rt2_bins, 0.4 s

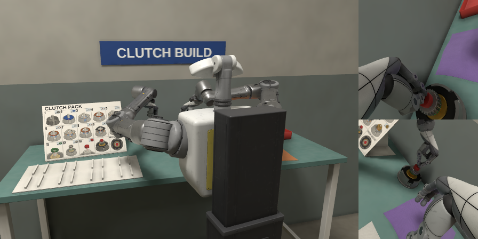R 598 -100 153, 0 0 -100, 94 34 0, 65, tips 12 10 134, 26 92 135, 7 92 136, -11 44 71. L 817 38 121, 2 -2 -100, -67 74 -3, 0, tips 18 -47 130, 27 -53 135, 8 -50 133, -11 -45 65. Base. Camera -796 504 564, 90 -36 -25, -37 -93 0

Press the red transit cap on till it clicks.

0 128 128 128 128 128 128 94 128 128 128 128 128 128 128 128 128 128 128 128 128 128 135 128 128 128 254 124 149 137 131 118 133 129 118 134 128 126 124 128 128 128
